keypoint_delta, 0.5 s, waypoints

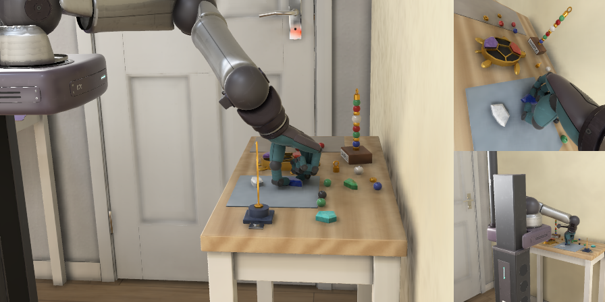R 111 387 1164, 0 100 0, 83 0 56, 8, tips 18 30 106, 18 63 108, 6 43 69, -10 40 61, -21 39 55. Base. Camera 386, -1 26 97, 100 4 0

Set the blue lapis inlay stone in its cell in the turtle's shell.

R485462554506501506495501494t500503499i501495498m500501497r500501497l500501498 B500500500
